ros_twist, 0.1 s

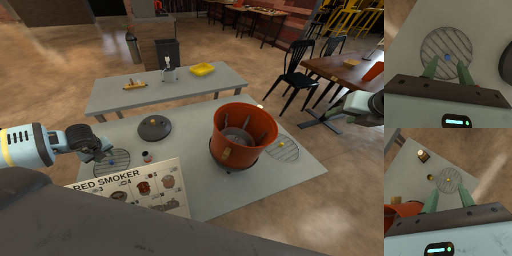R 571 -389 342, 56 -14 -82, -25 -97 0, 47. L 385 480 83, 14 23 -96, 84 -54 -1, 46. Base. Head 12 49. Camera 182 16 628, 64 14 -75, 21 -98 0

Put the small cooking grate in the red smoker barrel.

right_twist: {linear: {x: 0.000, y: 0.000, z: 0.000}, angular: {x: 0.00, y: 0.00, z: 0.00}}
right_gripper: {position: 0.047}
left_twist: {linear: {x: 0.008, y: 0.004, z: -0.092}, angular: {x: 0.02, y: -0.08, z: 0.01}}
left_gripper: {position: 0.046}
cmd_vel: {linear: {x: 0.000, y: 0.000}, angular: {z: 0.00}}
head: {pan: 0.00, tilt: 0.00}
